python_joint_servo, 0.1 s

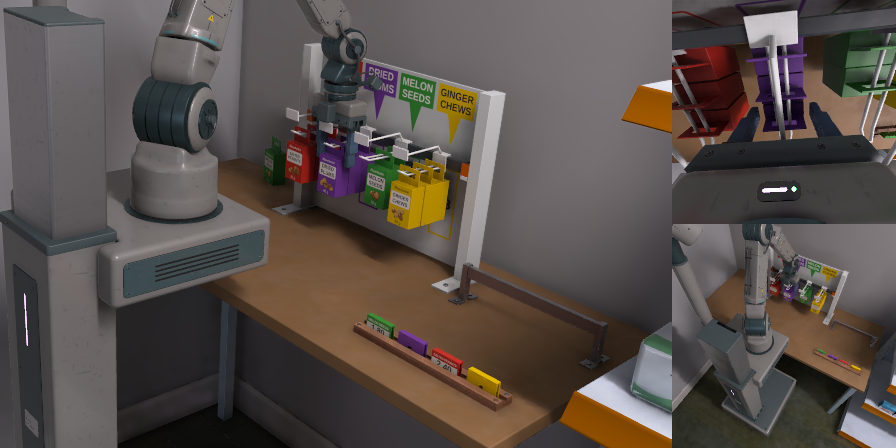R joints -29 24 -27 122 17 38 -11, 471 39 191, 0 -1 -100, 0 -100 1, 72. Torso joints 564. Base. Camera -724 -1176 707, 66 66 -36, 73 -68 8
arm.servo_j([-0.506, 0.415, -0.480, 2.133, 0.301, 0.655, -0.184])
arm.gripper.move(0.072)
torso.move(0.564)
base.move(0.000, 0.000, 0.000)

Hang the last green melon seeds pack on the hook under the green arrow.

arm.servo_j([-0.517, 0.394, -0.490, 2.140, 0.287, 0.667, -0.172])
base.move(0.000, 0.000, 0.001)
